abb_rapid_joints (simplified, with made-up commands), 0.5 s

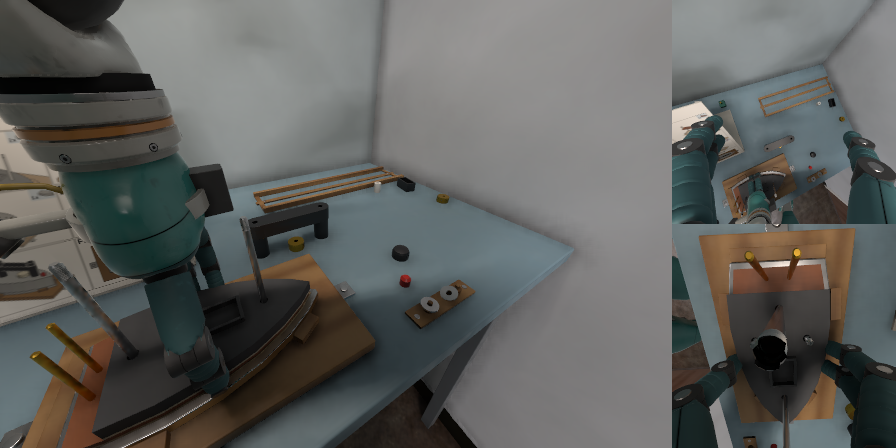R joints 125 15 -113 100 -71 48 -105, 337 85 48, 2 0 -100, 92 39 2, 84, tips 0 -53 145, 12 50 147, -12 47 146. L joints 119 55 -69 93 -87 86 -22, 537 63 403, 48 -16 -86, -4 -99 16, 126, tips 0 75 145, 12 -74 147, -12 -74 147. Torso joints 473. Base. Head -8 32. Camera 197 -12 226, 84 -12 -53, -14 -99 0
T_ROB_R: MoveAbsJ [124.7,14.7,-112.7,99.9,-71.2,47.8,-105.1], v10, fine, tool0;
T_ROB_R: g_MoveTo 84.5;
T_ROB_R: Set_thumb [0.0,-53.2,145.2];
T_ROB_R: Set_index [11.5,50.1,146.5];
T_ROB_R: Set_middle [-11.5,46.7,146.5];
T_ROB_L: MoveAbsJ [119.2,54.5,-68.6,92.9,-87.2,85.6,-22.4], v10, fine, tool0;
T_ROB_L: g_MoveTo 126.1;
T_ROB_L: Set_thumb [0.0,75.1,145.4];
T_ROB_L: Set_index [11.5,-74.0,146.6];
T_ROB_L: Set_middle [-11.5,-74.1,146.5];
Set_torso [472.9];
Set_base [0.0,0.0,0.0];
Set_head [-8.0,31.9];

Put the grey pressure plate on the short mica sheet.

T_ROB_R: MoveAbsJ [124.8,14.7,-112.7,100.1,-71.4,47.7,-104.9], v10, fine, tool0;
T_ROB_R: g_MoveTo 94.3;
T_ROB_R: Set_thumb [0.0,-58.8,145.0];
T_ROB_R: Set_index [11.5,55.9,146.5];
T_ROB_R: Set_middle [-11.5,52.6,146.5];
Set_base [0.0,-0.2,0.0];
Set_head [-8.1,31.8];
